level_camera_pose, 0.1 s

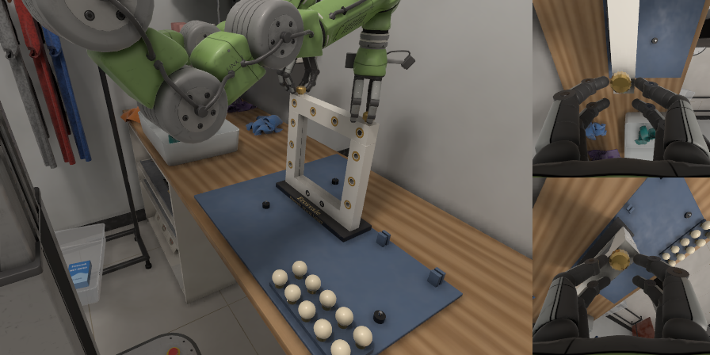R 232 254 758, 0 100 0, -21 1 -98, 35, tips 19 -26 147, 18 25 147, -18 25 147, -18 -25 147. L 99 256 999, 0 100 0, -87 1 -49, 35, tips 18 25 147, 18 -25 147, -18 -25 146, -18 25 147. Base. Camera 1391, 1 50 87, 100 -2 0
R558564439500600500479501402035t500500500i500500500m500500500r500500500 L525564500500600500413501451035t500500500i500500500m500500500r500500500 B500500500

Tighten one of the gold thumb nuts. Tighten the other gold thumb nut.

R558564438501600500504500400018t500510500i500490500m500490500r500509500 L524564499500600500428500431018t500490500i500510500m500509500r500491500
